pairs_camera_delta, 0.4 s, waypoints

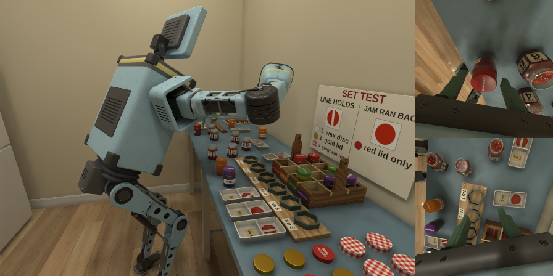R 258 -84 976, -10 88 47, 82 -19 54, 55. L -68 -88 1486, -8 99 7, 94 10 -31, 68. Base. Camera 460, -1 -95 -32

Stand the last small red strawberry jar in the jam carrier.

R: position x=+0 y=+0 z=+0 | L: position x=+0 y=+0 z=+0 grip=-40 | base forward=+0 left=+0 turn_left=+0.0
